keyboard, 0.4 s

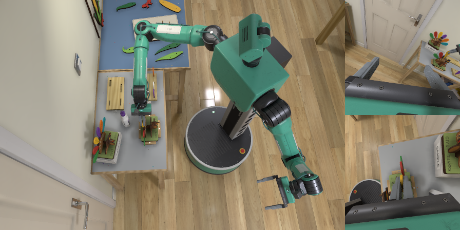R -155 1532 599, 3 85 -52, -100 0 -4, 5. L 429 1331 176, -88 45 -14, -25 -19 95, 110. Base. Camera 1734, 1 92 39, 100 -1 0

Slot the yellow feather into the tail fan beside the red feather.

R> f9 w2 x5
